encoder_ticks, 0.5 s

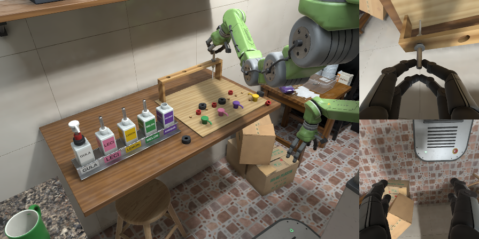R joints -3 -53 52 71 157 82 70, 252 -188 713, 0 0 -100, 0 100 0, 126, tips 18 -74 147, 18 74 147, -18 74 147, -18 -74 147. L joints -22 44 6 66 146 89 74, 769 -40 1099, 67 -12 -73, 18 98 0, 6, tips 18 11 147, 18 -11 147, -18 -5 145, -18 6 145. Torso joints 790. Base. Camera -244 773 1584, 70 -41 -58, -53 -85 -3
2010,1444,2638,2850,3829,2981,2842,126,18,-74,147,18,74,147,-18,74,147,-18,-74,147,1800,2553,2121,2802,3704,3063,2894,6,18,11,147,18,-11,147,-18,-5,145,-18,6,145,790,0,0,2048

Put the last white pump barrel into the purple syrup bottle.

2010,1444,2638,2850,3829,2981,2842,126,18,-74,147,18,74,147,-18,74,147,-18,-74,147,1800,2613,2181,2791,3645,3205,2817,0,18,-6,139,18,14,134,-18,15,134,-18,-14,135,790,0,0,2048
